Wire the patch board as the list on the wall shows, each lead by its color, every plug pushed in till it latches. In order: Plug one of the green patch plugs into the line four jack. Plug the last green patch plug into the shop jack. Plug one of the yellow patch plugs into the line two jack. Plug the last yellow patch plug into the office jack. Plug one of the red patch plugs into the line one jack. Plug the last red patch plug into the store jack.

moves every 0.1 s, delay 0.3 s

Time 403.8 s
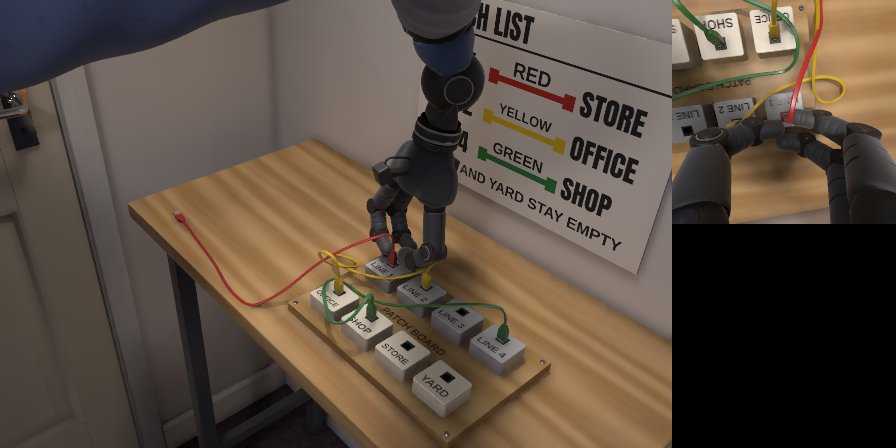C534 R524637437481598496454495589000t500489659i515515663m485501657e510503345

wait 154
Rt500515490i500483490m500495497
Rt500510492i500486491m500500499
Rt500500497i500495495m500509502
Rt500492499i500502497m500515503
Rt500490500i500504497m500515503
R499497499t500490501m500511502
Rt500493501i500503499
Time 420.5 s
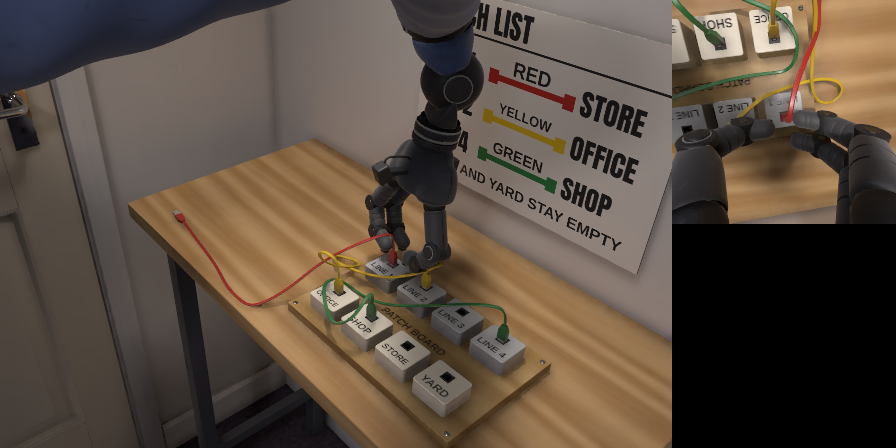C534 R524637437481598496454495589019t500478658i515519660m485519660e509503345

R503495503501500497500
R506493505502500495500t500501501
R508491507502500494500t500501500
R507489507502500494500t500501500
R501484507501500496500
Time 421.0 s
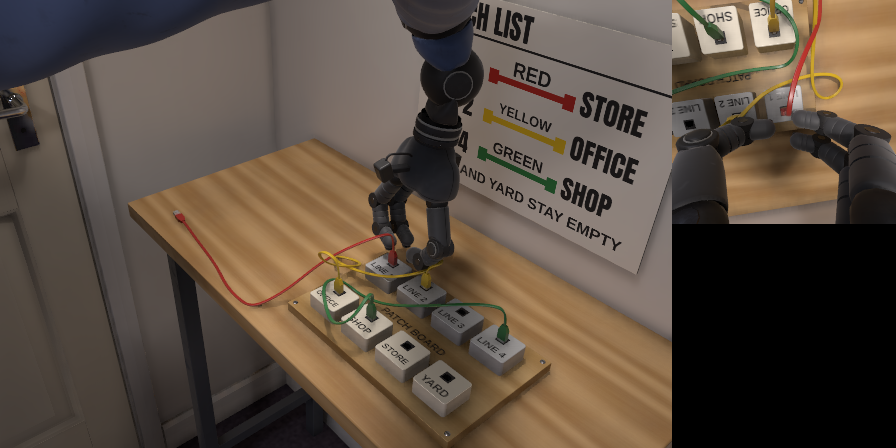C534 R527635439487599497454496589018t500478659i515519660m485519660e509502345

R493478506t500501499
R485473508500497499500
R479471510501493499500
R471476512501489498500
R463483513501486498500
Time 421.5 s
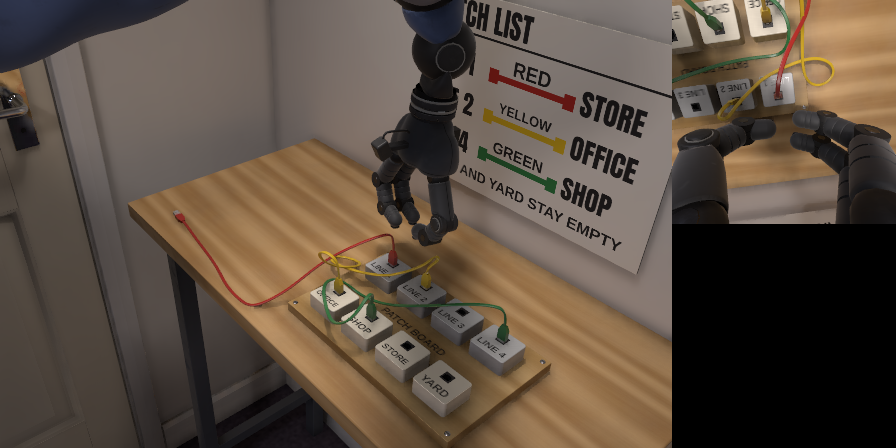C534 R525624444492600499451498587017t500480658i515519660m485519660e507496346

R458489514502484499500
R457494513503482499500
R458496513503481499500
R459497512503480499500
R458498512504479500500
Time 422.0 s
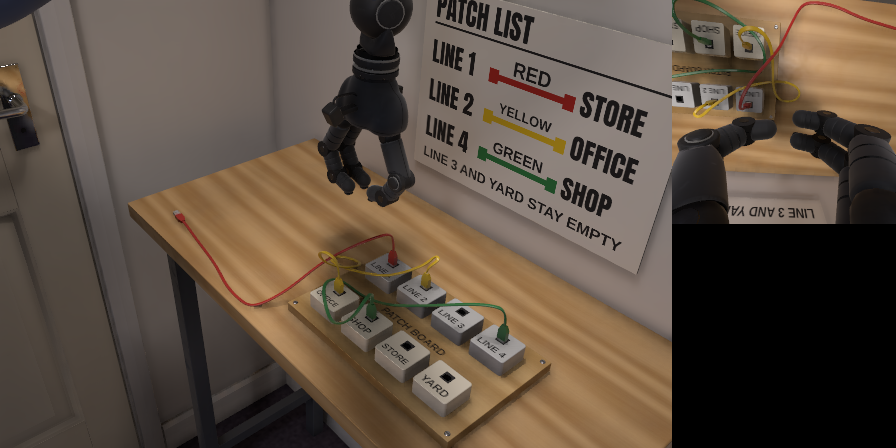C534 R507618451496600500430497571017t500480658i515519660m485519660e503487350

R459498512504479500500
R460498512504479500500
R461499512504479500500
R461501511504478500500
R461501512504478501500
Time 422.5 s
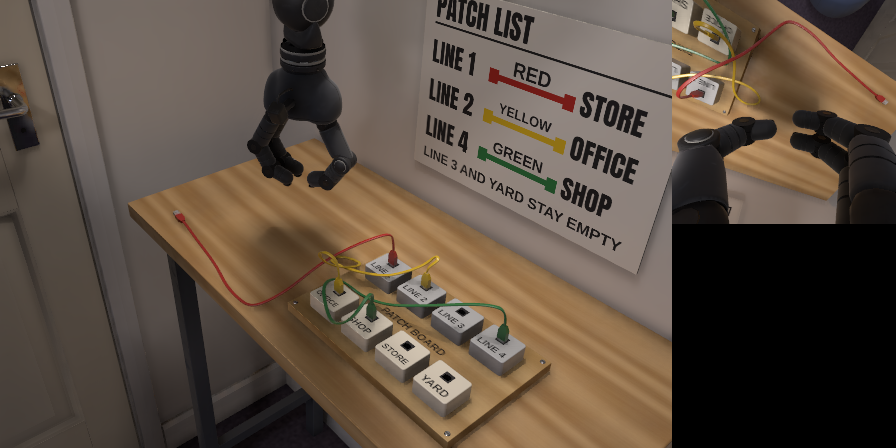C534 R482618459498600505406496534017t500480658i515519660m485519660e499482357

R461503511504479501500
R461507512504479502500
R461510512504479502500
R462514512504480502500
R464518513504482502500
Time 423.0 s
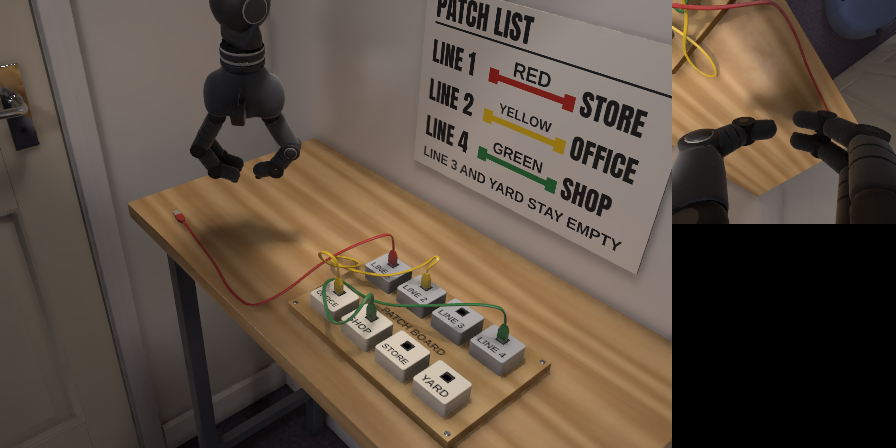C534 R463621466494599509400495497017t500480658i515519660m485519660e496479367

R465522513503483502500
R468525514503484502500
R471527515503487502500
R479525514502492502500
R486522512
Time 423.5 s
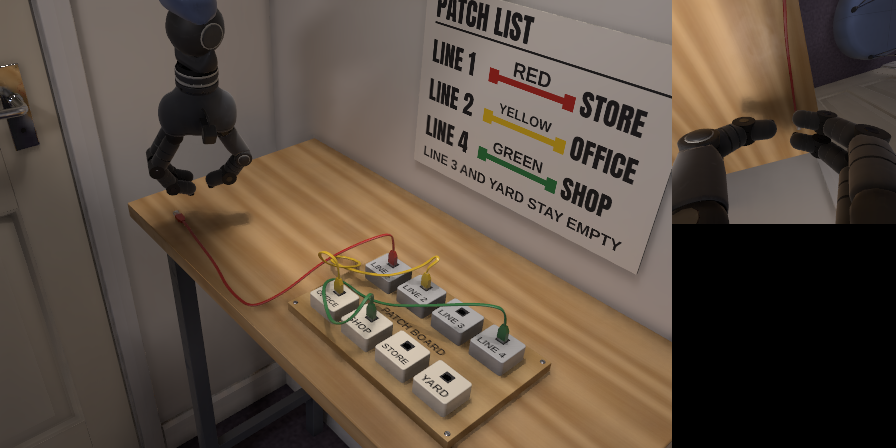C534 R443633474488599511407493463017t500480658i515519660m485519660e492481385

R492516509501499501500
R495511506
R497505503
hold
hold
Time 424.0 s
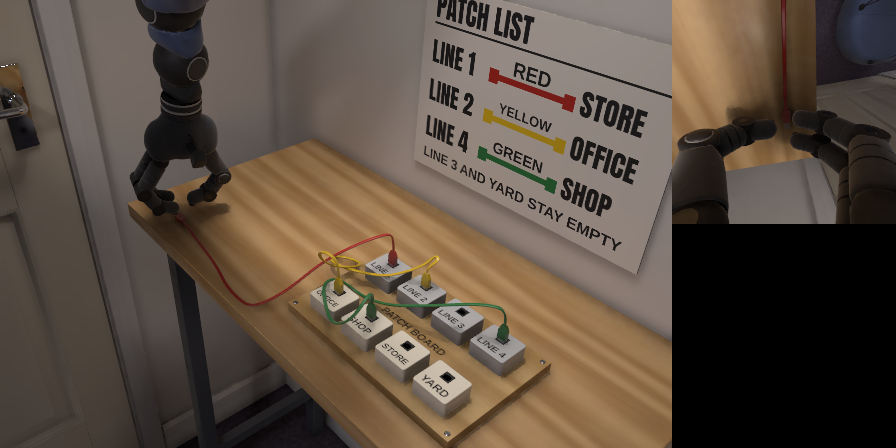C534 R436645480486598511411492455017t500480658i515519660m485519660e490487398

hold
R499501498
R498503497501499500500
R497503496
R498503497
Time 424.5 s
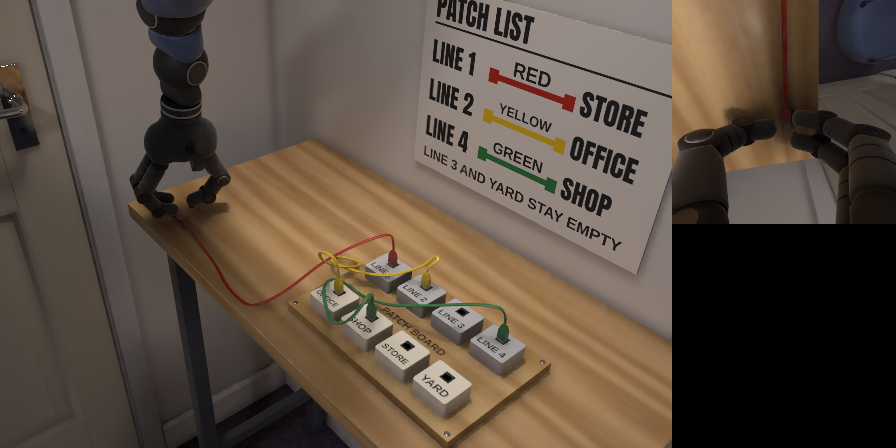C534 R436645480485598512411492455017t500480658i515519660m485519660e490487398

R498502499
R497502500
R497502501
R497501501
R497501501
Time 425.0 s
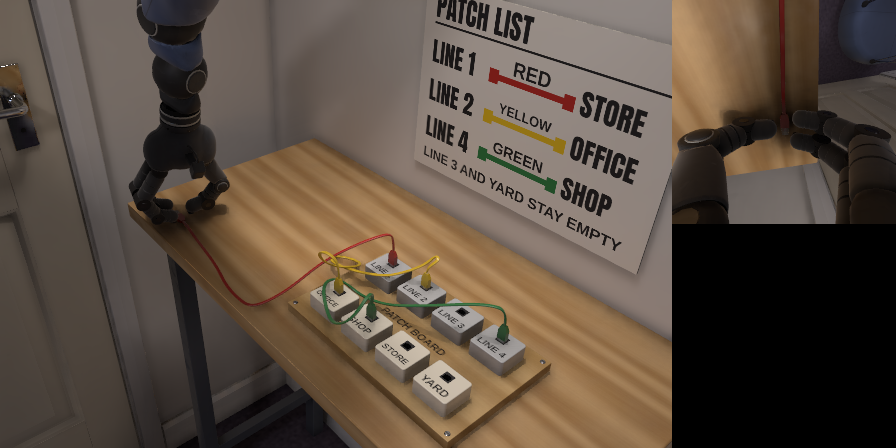C534 R435648479485598512411492455017t500480658i515519660m485519660e490489399

R498502501
R498502501
R498501501
R498500501
R498500500
